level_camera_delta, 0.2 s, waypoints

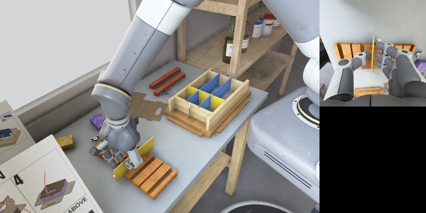R -148 597 486, -7 100 6, -75 -9 66, 12, tips 0 -19 176, 30 16 178, 0 17 178, -30 17 178. Camera 675, -4 62 78, 100 6 0

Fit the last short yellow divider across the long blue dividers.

R500499501500500500498t500503500i500498500m500498500r500497500
